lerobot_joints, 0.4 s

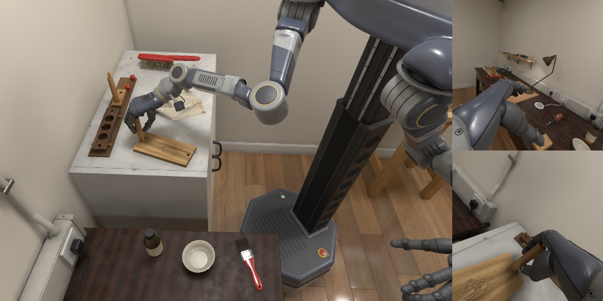R joints -40 65 102 92 -14 -52 -72, 590 -282 73, 27 -4 -96, 95 -12 27, 17, tips 14 31 124, 24 63 125, 6 62 125, -10 43 56, -22 42 51. L joints -12 -40 92 116 109 -68 -8, 254 442 232, 71 -45 -54, -67 -66 -33, 96, tips 15 12 123, 21 -106 124, 4 -106 125, -13 -107 122, -28 -104 102. Torso joints 686. Base. Camera 657 467 779, -31 -58 -75, -90 43 4
{"right_j1.pos": -40.5, "right_j2.pos": 64.9, "right_j3.pos": 101.7, "right_j4.pos": 92.4, "right_j5.pos": -13.9, "right_j6.pos": -52.3, "right_j7.pos": -71.5, "right_grip.pos": 17, "right_thumb_x.pos": 14.4, "right_thumb_y.pos": 30.9, "right_thumb_z.pos": 124.3, "right_index_x.pos": 23.5, "right_index_y.pos": 63.1, "right_index_z.pos": 125.0, "right_middle_x.pos": 5.8, "right_middle_y.pos": 61.9, "right_middle_z.pos": 125.1, "right_ring_x.pos": -10.0, "right_ring_y.pos": 42.8, "right_ring_z.pos": 55.9, "right_little_x.pos": -21.8, "right_little_y.pos": 41.7, "right_little_z.pos": 51.2, "left_j1.pos": -11.6, "left_j2.pos": -40.2, "left_j3.pos": 92.0, "left_j4.pos": 115.8, "left_j5.pos": 108.8, "left_j6.pos": -68.1, "left_j7.pos": -8.4, "left_grip.pos": 100, "left_thumb_x.pos": 15.0, "left_thumb_y.pos": 12.0, "left_thumb_z.pos": 123.1, "left_index_x.pos": 21.1, "left_index_y.pos": -105.6, "left_index_z.pos": 124.2, "left_middle_x.pos": 4.0, "left_middle_y.pos": -106.2, "left_middle_z.pos": 125.3, "left_ring_x.pos": -12.6, "left_ring_y.pos": -106.9, "left_ring_z.pos": 121.5, "left_little_x.pos": -28.2, "left_little_y.pos": -104.4, "left_little_z.pos": 102.2, "t1.pos": 685.6, "forward.pos": 0.0, "left.pos": 0.0, "turn_left.pos": 0.0}

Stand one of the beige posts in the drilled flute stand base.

{"right_j1.pos": -40.4, "right_j2.pos": 64.8, "right_j3.pos": 101.8, "right_j4.pos": 92.2, "right_j5.pos": -14.0, "right_j6.pos": -52.2, "right_j7.pos": -71.5, "right_grip.pos": 35, "right_thumb_x.pos": 14.4, "right_thumb_y.pos": 23.9, "right_thumb_z.pos": 124.3, "right_index_x.pos": 23.6, "right_index_y.pos": 74.6, "right_index_z.pos": 125.0, "right_middle_x.pos": 5.8, "right_middle_y.pos": 69.9, "right_middle_z.pos": 125.1, "right_ring_x.pos": -10.0, "right_ring_y.pos": 40.8, "right_ring_z.pos": 59.9, "right_little_x.pos": -20.9, "right_little_y.pos": 39.5, "right_little_z.pos": 56.4, "left_j1.pos": -11.7, "left_j2.pos": -40.2, "left_j3.pos": 92.0, "left_j4.pos": 115.8, "left_j5.pos": 108.8, "left_j6.pos": -68.1, "left_j7.pos": -8.4, "left_grip.pos": 100, "left_thumb_x.pos": 15.0, "left_thumb_y.pos": 11.9, "left_thumb_z.pos": 123.1, "left_index_x.pos": 21.1, "left_index_y.pos": -105.6, "left_index_z.pos": 124.2, "left_middle_x.pos": 4.0, "left_middle_y.pos": -106.2, "left_middle_z.pos": 125.3, "left_ring_x.pos": -12.6, "left_ring_y.pos": -106.9, "left_ring_z.pos": 121.5, "left_little_x.pos": -28.2, "left_little_y.pos": -104.3, "left_little_z.pos": 102.2, "t1.pos": 685.5, "forward.pos": 0.0, "left.pos": -0.1, "turn_left.pos": 0.0}
